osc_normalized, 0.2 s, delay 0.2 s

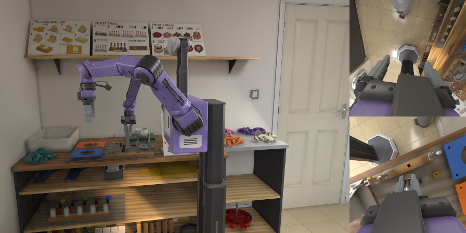R 336 -405 994, 7 34 -94, 98 -21 0, 18. L 499 98 1207, 0 0 -100, 0 -100 0, 94. Base. Camera 320 1323 1417, -17 -97 -17, -99 17 0

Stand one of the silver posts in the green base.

[-0.051, -0.138, 0.023, 0.005, -0.002, -0.230, 1.00, 0.000, 0.000, 0.000, 0.000, 0.000, 0.000, -1.00, 0.000, 0.000, 0.000]
